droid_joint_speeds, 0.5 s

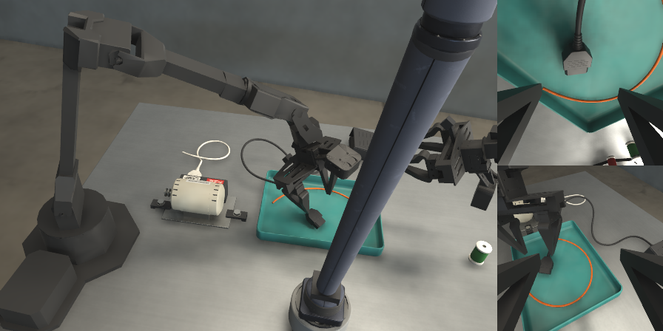R joints 56 -16 136 88 12 85, 255 -109 1035, 31 81 -49, 93 -36 0, 66. L joints 66 16 101 16 47 -68, 210 27 925, -6 -35 -94, 82 -56 15, 63. Camera -381 59 1503, 74 14 -65, 21 -98 3

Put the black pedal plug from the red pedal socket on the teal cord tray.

[0.00, 0.00, 0.00, 0.00, 0.00, 0.00, 0.00, 0.11, -0.55, 0.49, -0.24, -0.65, 0.32, 0.00]
